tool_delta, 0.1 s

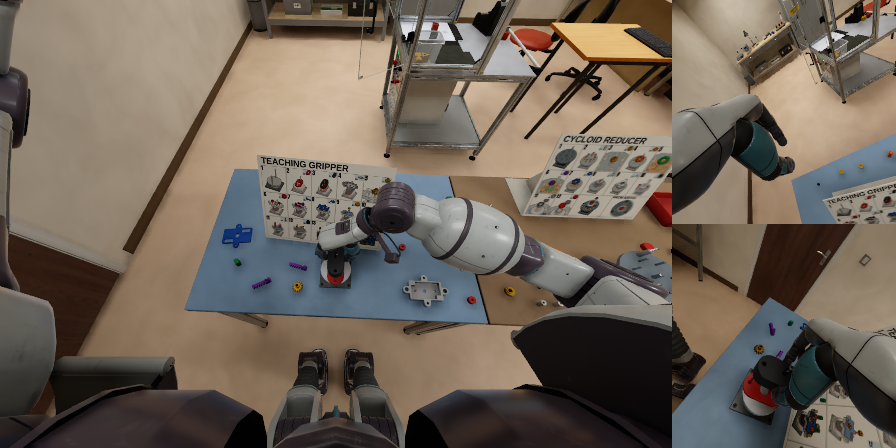R -1 606 239, -3 100 -4, -100 -2 8, 25, tips 21 25 153, 22 87 155, 9 55 80. L -182 97 564, 0 100 0, 0 0 -100, 12, tips 22 -35 154, 23 -81 155, 9 -54 93. Base. Head 0 60. Camera 748, 0 87 50, 100 0 0

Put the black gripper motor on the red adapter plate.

R500500504500500500485t502524495i503477494m500500500 L500500500500500500499t500500500i500499500m500500500 B500500500
